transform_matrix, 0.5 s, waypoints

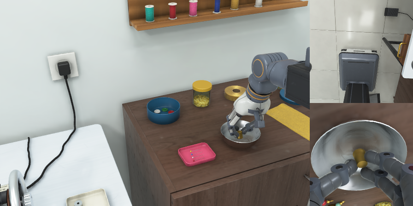R 35 -735 841, 2 -31 -95, 97 -23 10, 5, tips 0 -13 145, 12 12 147, -12 6 146. L 687 -8 1126, 0 0 -100, 0 -100 0, 126, tips 0 75 145, 12 -74 147, -12 -74 147. Camera 510 -85 1404, -27 -81 -51, -94 34 -3
right matrix: 0.246 0.969 0.025 0.035 0.922 -0.226 -0.314 -0.735 -0.299 0.100 -0.949 0.841; gripper: 0.005; thumb: 0.000 -0.013 0.145; index: 0.012 0.012 0.147; middle: -0.012 0.006 0.146
left matrix: 1.000 -0.001 0.001 0.687 -0.001 -1.000 0.001 -0.008 0.001 -0.001 -1.000 1.126; gripper: 0.126; thumb: 0.000 0.075 0.145; index: 0.012 -0.074 0.147; middle: -0.012 -0.074 0.147

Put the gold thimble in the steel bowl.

right matrix: 0.246 0.969 0.024 0.035 0.922 -0.226 -0.314 -0.735 -0.299 0.100 -0.949 0.829; gripper: 0.009; thumb: 0.000 -0.016 0.145; index: 0.012 0.014 0.147; middle: -0.012 0.009 0.146
left matrix: 1.000 -0.001 0.001 0.687 -0.001 -1.000 0.000 -0.008 0.001 0.000 -1.000 1.125
